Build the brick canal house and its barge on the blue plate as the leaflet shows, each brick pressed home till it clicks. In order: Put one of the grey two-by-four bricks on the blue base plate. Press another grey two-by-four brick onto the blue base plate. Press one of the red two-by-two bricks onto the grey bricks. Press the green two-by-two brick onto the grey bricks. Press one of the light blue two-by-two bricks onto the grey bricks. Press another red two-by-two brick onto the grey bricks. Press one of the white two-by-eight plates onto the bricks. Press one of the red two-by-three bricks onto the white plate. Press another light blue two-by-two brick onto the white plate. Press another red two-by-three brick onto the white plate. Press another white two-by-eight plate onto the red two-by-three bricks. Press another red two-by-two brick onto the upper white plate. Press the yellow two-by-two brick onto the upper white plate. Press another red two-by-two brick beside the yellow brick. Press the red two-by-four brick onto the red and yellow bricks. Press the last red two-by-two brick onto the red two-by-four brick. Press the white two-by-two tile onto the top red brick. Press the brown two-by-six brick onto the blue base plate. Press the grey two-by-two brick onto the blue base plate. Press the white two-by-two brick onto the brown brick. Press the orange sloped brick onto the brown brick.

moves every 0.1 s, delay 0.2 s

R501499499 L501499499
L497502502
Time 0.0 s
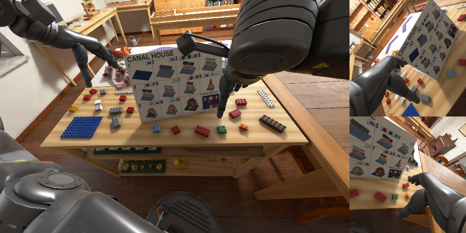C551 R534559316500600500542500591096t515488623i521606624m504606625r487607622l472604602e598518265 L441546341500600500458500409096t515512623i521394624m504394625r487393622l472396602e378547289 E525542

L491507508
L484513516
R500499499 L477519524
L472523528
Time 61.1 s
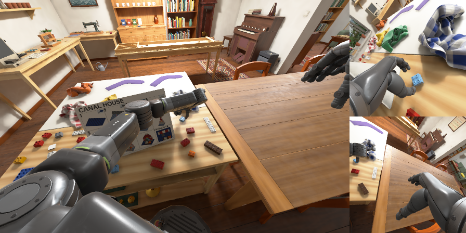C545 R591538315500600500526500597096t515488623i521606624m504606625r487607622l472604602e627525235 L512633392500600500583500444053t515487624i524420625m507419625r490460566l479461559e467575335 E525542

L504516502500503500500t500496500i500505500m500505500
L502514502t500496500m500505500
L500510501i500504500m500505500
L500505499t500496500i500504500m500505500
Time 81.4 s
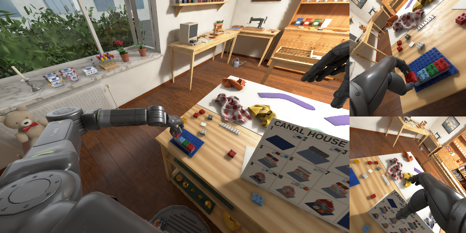C545 R591538316500600500526500597096t515488623i521606624m504606625r487607622l472604602e628525236 L503627352500600500434500425026t515474624i524434625m506433625r490457556l478458551e408572323 E525542

hold
hold
Lt505465486
hold
hold
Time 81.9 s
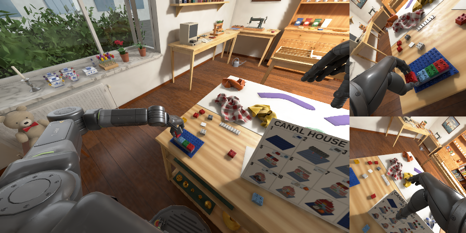C545 R591538316500600500526500597096t515488623i521606624m504606625r487607622l472604602e627525236 L503627352500600500434500425026t515474624i524434625m506433625r490457556l478458551e408572323 E525542

L500503499
L500506498
L500509498
L500510498500500499500
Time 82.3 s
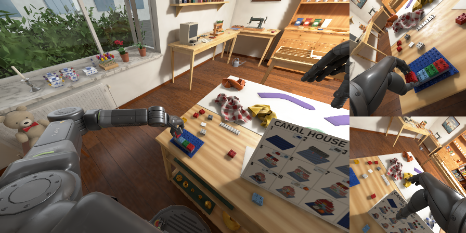C545 R591538316500600500526500597096t515488623i521606624m504606625r487607622l472604602e628525236 L503629352500600500433500425026t515474624i524434625m506434625r490457556l478458551e409573323 E525542

L500509498
L501506498
L501504499
L500505499
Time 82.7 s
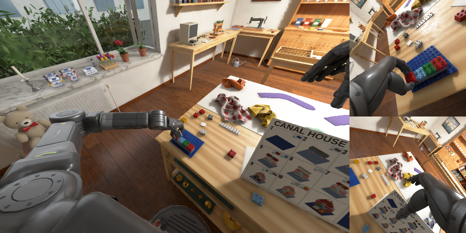C545 R591538316500600500526500597096t515488623i521606624m504606625r487607622l472604602e628525236 L503633352500600500433500425026t515474624i524434625m506434625r490457556l478458551e409575323 E525542

L499507499
L499509499
L499511499
L500511499
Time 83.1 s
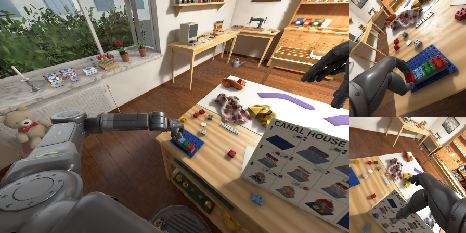C545 R591537316500600500526500597096t515488623i521606624m504606625r487607622l472604602e628525236 L503635352501600500433501425025t515474624i524434625m506434625r490457556l478458551e409576323 E525542

L499511499
hold
hold
Rm500499500
Ri498500500m500485500r500492501l500499501
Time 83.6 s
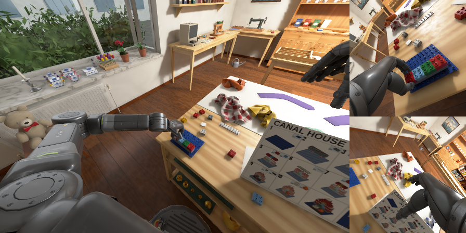C545 R591537316500600500526500597096t515488623i521606624m504606625r487607622l472604602e628525237 L504635353501600501433501425025t515474624i524434625m506434624r490457556l478458551e409576323 E525542

Ri496500500m500453485r500462496l502480507
Ri495500500m501445465r502437471l505448498
Rm502459453r502448450l507438471
Ri498500500m502483465r502475452l505460452
Rr501496474l502487464
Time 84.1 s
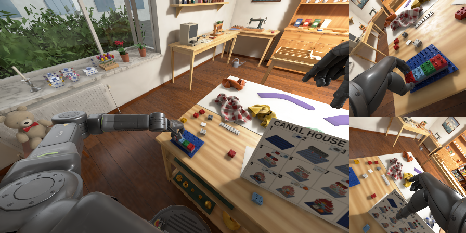C545 R591537316500600500526500597076t515488623i517605624m505553600r488552605l475564607e628525237 L504635353501600501433501425025t515474624i524434625m506434624r490457556l478458551e409576323 E525542

Rl500500483
hold
R504503499500502500500t500505501i500495501r500500498l500501497 L500508499t502481495i499508498m500508498
R511508493500505500500t500511501i500489501 L500503499t500499500i500501500m500501500
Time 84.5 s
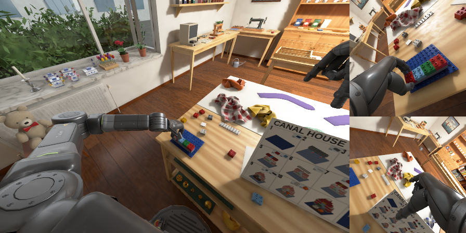C545 R591537316500600500526500597072t515488623i515605624m506543575r490540567l478538561e628525237 L504635353501600501433501425025t515474624i524434625m506434624r490457556l478458551e409576323 E525542

R521515485500509500500t500512501i500488501 L500501499t500501500i500499500m500499500
R531521477500513500500t500511499i500488495 L500500499t500501500i500499500m500499500
R536525472500516500500t500510494i500487487 L500494499t500501500i500498500m500498500
R537525470500516500500t500512486i501487483 L500483499t500502500i500497500m500497500
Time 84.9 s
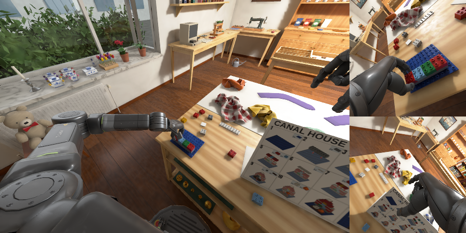C545 R598542311500600500535500594054t515499624i515593625m506543575r490540566l478539560e631529228 L504635352500600500434500425029t515477624i524433625m507433625r490457556l478458551e409576322 E525542

R537526469500516500500t501511484i500495491 L494475500500499500500t500507500i500492500m500492500r500502504l500501503e494484501
R537526470500517500500t500504491i500497495 L482472500500498500500t500506500i500494500m500494500e484480495
R536526470499517500500t499501497i499500500 L468474501500497500500t500503500r500502507l501502506
R536526471499516500500t499504500i500495499m500500498r500500499l501500499 L457479501500496500500l501501504
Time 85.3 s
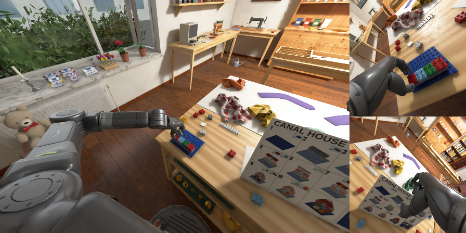C545 R615555297500600501559500581031t516515609i516579609m506543575r490540566l478539560e635538212 L500626352500600500435500424042t515482624i524426625m507426625r490459559l478459553e405571322 E525542

R536526471500516500500t500502498i500499499m500500499r500500501l501500500 L451485502500496500500t500499500r500500504l500500503
R537526470500517500500t500505499i500497499m500500499r500500499l501500499 L449488502500496500500m500500501r500500502l500500502
R537527470500517499500t501500498i500501499m500500501r500500501l500500501 L448490502500495500500r500500502
R537527471500517499500 L448491502499495500500r500500502
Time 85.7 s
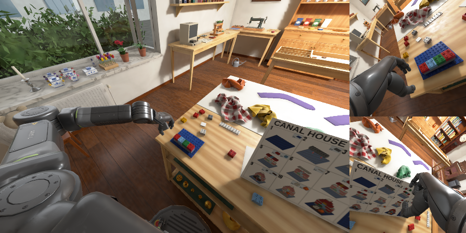C545 R631566285499600500577500564027t515517608i516576608m506543574r490540566l479539559e635545197 L481619353500600500439501421042t515482624i524425625m507425625r490459564l478460557e391562310 E525542

R538527471500517500500 L448491503499495500500l500500501
R538526471499517500500 L449491504500496500500
R537527471499516500500 L451492503500496501500
R537527472500516500500 L455493503500496501500l501500501
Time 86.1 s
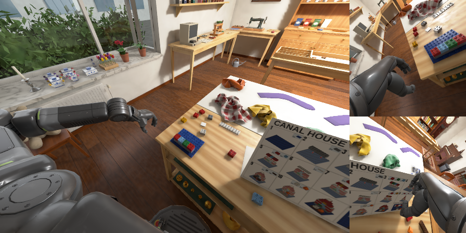C545 R645577274499600500589500546028t516517607i516577608m506543574r490540567l479539560e632549185 L462616354501600500444500417042t515482624i524425625m507425626r490459566l478461559e379551294 E525542

R538527472500517499500 L464494502500497500500
R538527472500517499500 L474496502500497500500
R538527472500517500500 L484498502
R538526472500517500500
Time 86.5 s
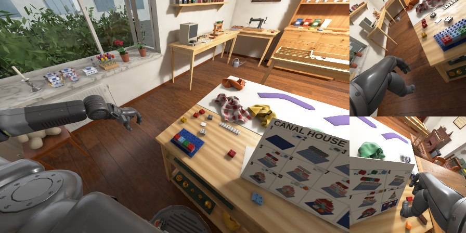C545 R662588261500600500597500522028t516517607i516577608m506543574r490540567l479539560e629551177 L444613355500600501449501414042t515482624i524425625m507425626r490459566l479461560e375544283 E525542

R538527472500517500500 L499500501
R538527472499516500500
R538527472499516499500
R537527472500517499500
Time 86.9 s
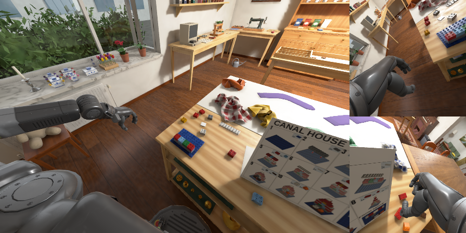C545 R677600249499600501600501498028t516517607i516577608m506543574r490540567l479539560e627551174 L441613355500600501450501414042t515482624i524425625m507425626r490459566l479461560e375543282 E525542

R537527472500517499500
R538526472500517499500
R538527472500517500500
R538527472500517500500
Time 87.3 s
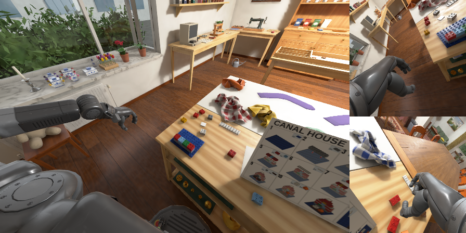C545 R695613235500600500596500471028t516517607i516577608m506543574r490540567l479539560e628552176 L441613355500600501450501414042t515482624i524425625m507425626r490459566l479461560e375543282 E525542

R537527473499516499500
R536529473499516499500e511505527
R533531476500515500500e510506533 Le500504501
R529530480500513499500
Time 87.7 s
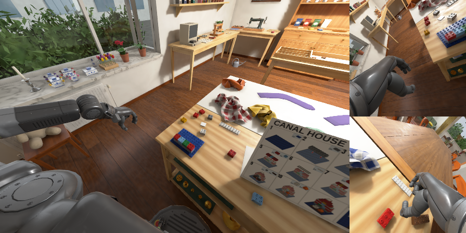C545 R709624224499600500587500451028t516517607i516577608m506543574r490540567l479539560e632554186 L441613355500600501450501414042t515482624i524425625m507425626r490459566l479461560e375543282 E525542

R519527487500509499500
R509520494
R502513499
R500507501
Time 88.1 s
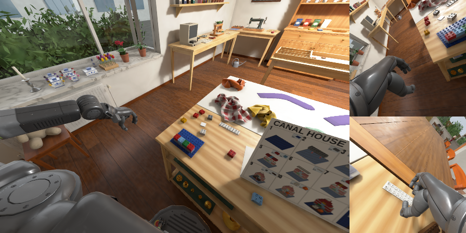C545 R720637216500600501578501437028t516517607i516577608m506543574r490540567l479539560e634559198 L441613355500600501450500414042t515482624i524425625m507425626r490459566l479461560e374544282 E525542

hold
R499500501
hold
hold
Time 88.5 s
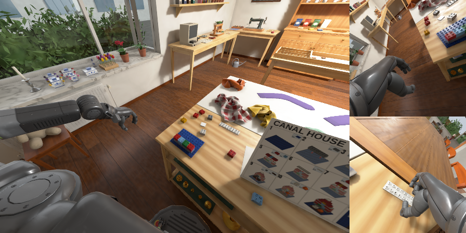C545 R720639216500600501578500438028t516517607i516577608m506543574r490540567l479539560e635560199 L441613355500600501450500414042t515482624i524425625m507425626r490459566l479461560e375544282 E525542

R500499501
hold
L500500502
L500501502
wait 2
L499500501
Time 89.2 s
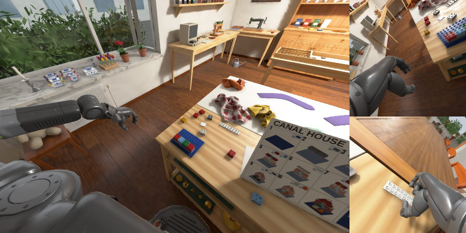C545 R720639216500600501578500438028t516517607i516577608m506543574r490540567l479539560e635560199 L441613356500600500450500414042t515482624i524425625m507425626r490459566l479461560e375544282 E525542

hold
R500502501499501500500
R502508502499502500500
R502513502
R502515501500501500500
R501512501500501500500
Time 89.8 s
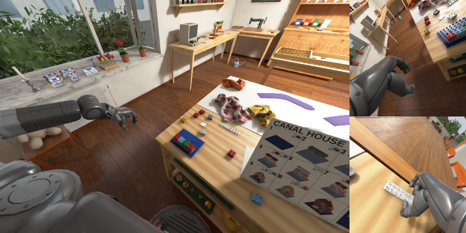C545 R721642216500600500577500436028t516517607i516577608m506543574r490540567l479539560e635562203 L441613356500600501450500414042t515482624i524425625m507425626r490459566l479461560e375544282 E525542

R501509501
R500506500
R499504501
R499502501
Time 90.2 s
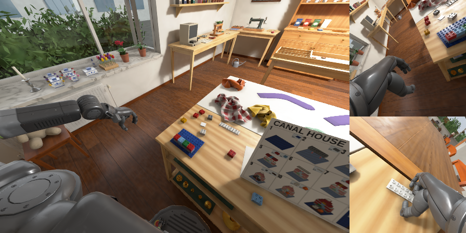C545 R721647216500600500576500435028t516517607i516576607m506543574r490540567l479539560e635566206 L441613356500600500450500414042t515482624i524425625m507425626r490459566l479461560e375544282 E525542

hold
hold
Rt500505500i500495501
hold
hold
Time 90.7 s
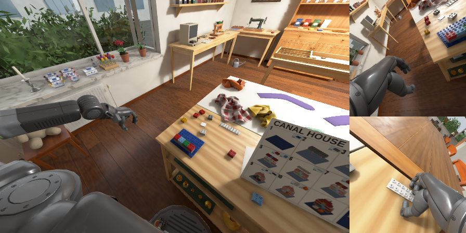C545 R721647216500600500576500435027t516518606i516576607m506543574r490540567l479539560e635566207 L441613356500600500450500414042t515482624i524425625m507425626r490459566l479461560e375544282 E525542

Rt501502500i501495500
hold
Rt500501500i500495501
Rt500502500i500496501
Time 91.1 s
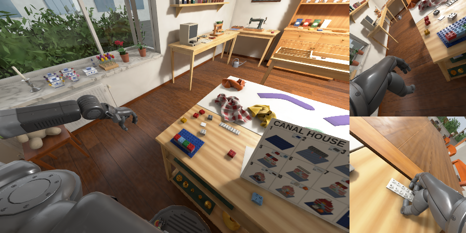C545 R721647216500600500576500435020t517522606i517571607m506543574r490540567l479539560e635566207 L441613356500600501450500414042t515482624i524425625m507425626r490459566l479461560e375544282 E525542

Rt500503500i500496501
Rt500501500i500500501
Rt500501499i500498499m500500499r500500499l500500499
Rt500503499i500497499m500500497r500500497l501500497
hold
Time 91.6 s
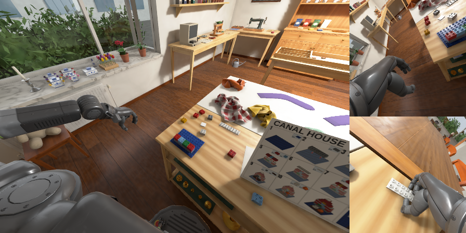C545 R721648216500600500576500435016t516524606i517567607m506543574r490540566l478539560e635566207 L441613356500600501450500414042t515482624i524425625m507425626r490459566l479461560e375544282 E525542

Ri501496499m500500497r500500497l501500497
Rm500500497r500500497l501500497
Rt501502499m500500497r500500497
Rm500500497r500500497l500500498
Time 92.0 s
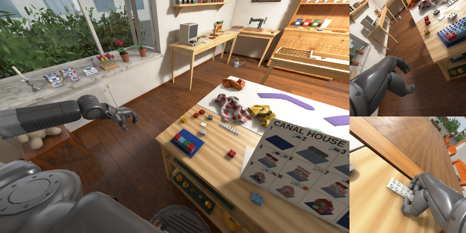C545 R721648216500600500576500435016t517525606i518567607m506543570r490540562l479539556e635566207 L441613356500600501450500414042t515482624i524425625m507425626r490459566l479461560e375544282 E525542

hold
R500496501t500502499m500500497r500501498l500501498
R500485501
R500469501
R500454501m500501498r500501499l500501499
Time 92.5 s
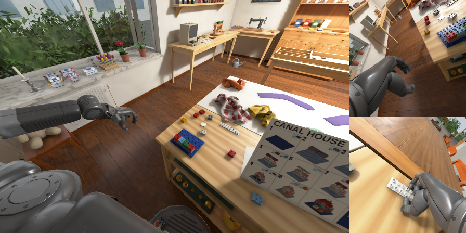C545 R721646216500600500576500436015t517525606i518567607m506543566r490540559l479540553e635564205 L441613356500600500450500414042t515482624i524425625m507425626r490459566l479461560e375544282 E525542

R499446500
R499444500
R495445503500499500500r499501499
R489446508500498500500
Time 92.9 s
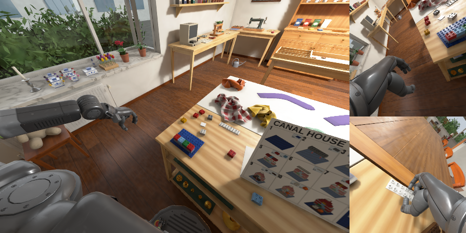C545 R721627216500600500576500435016t517525607i518567607m506544564r490541558l479541552e634555195 L441613356500600501450500414042t515482624i524425625m507425626r490459566l479461560e375544282 E525542

R480452513500496500500
R469461520500494501500
R460473525500492501500
R455485528500490500500
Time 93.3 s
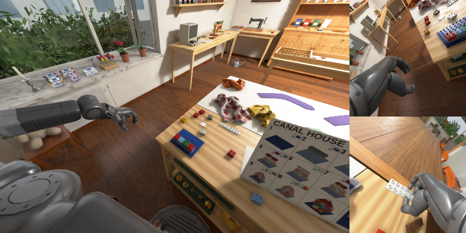C545 R715606220500600500579500439016t517525607i518567607m506544564r490542557l478541552e632552185 L441613356500600501450500414042t515482624i524425625m507425626r490459566l479461560e375544282 E525542

R452494530501490500500
R452499531501490501500
R451501531501490502500
R451501531500490502500
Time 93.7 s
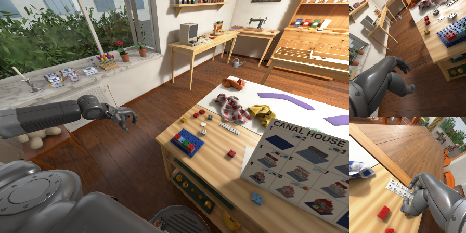C545 R696600231501600501587500450016t517525607i518567607m506544564r490542557l478541552e629552178 L441613356500600501450500414042t515482624i524425625m507425626r490459566l479461560e375544282 E525542

R452501531500490501500
R451501532501489501500
R452501531501489501500
R452500530500490502500
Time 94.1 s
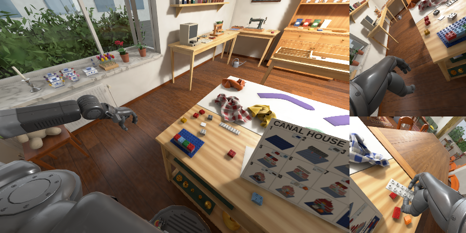C545 R676600244500600502593500463016t517525607i518567607m506544564r490542557l478541552e629552177 L441613356500600501450500414042t515482624i524425625m507425626r490459566l479461560e375544282 E525542

R452501530500490502500
R452501531501490501500
R453500530501490501500
R452500530501490501500e509494527 Le501500500
